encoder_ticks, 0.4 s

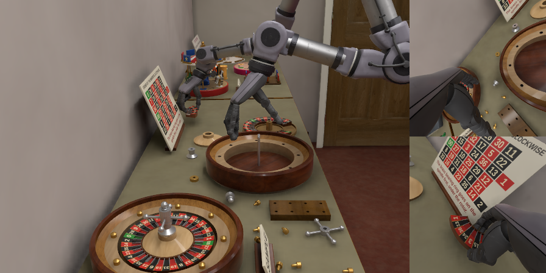R joints 12 17 67 44 -54 -45, 499 -353 57, -5 3 -100, 88 47 -3, 41, tips 14 18 124, 23 74 125, 5 74 125, -12 42 57, -27 38 53. L joints -30 12 138 0 -90 0, 240 333 230, -32 21 -93, -94 4 33, 96, tips 15 12 123, 26 -105 124, 5 -106 125, -16 -106 122, -40 -102 103. Torso joints 658. Base. Camera 273 1271 592, 10 -92 -38, -100 -9 -5
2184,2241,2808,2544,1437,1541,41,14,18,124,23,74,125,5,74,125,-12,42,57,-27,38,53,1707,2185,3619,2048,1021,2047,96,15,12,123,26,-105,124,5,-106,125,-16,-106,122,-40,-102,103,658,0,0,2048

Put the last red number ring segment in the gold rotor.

2012,2234,3087,2463,1385,1692,26,16,36,120,22,65,123,5,64,122,-12,43,56,-27,40,51,1707,2184,3619,2047,1021,2046,96,15,12,123,26,-105,124,5,-106,125,-16,-106,122,-40,-102,103,658,0,0,2048
